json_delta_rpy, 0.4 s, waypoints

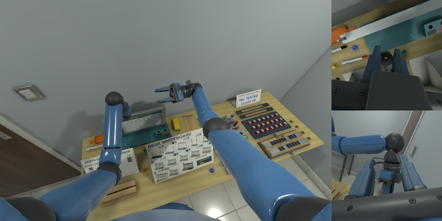R 600 32 492, -39 90 19, 82 25 52, 45. L 609 234 305, 27 -1 -96, -22 -97 -5, 23. Base. Head 0 52. Camera 107 0 997, 62 0 -78, 0 -100 0

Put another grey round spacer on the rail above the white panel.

{"right": {"position": {"x": -0.2, "y": 0.8, "z": 0.0}}, "left": {"position": {"x": 20.0, "y": 15.0, "z": 5.0}, "rotation": {"roll": -2.7, "pitch": 1.7, "yaw": 3.7}, "grip": 0.14}, "base": {"forward": 0.0, "left": -0.2, "turn_left": 0.0}, "head": {"pan": 0.1, "tilt": 0.1}}
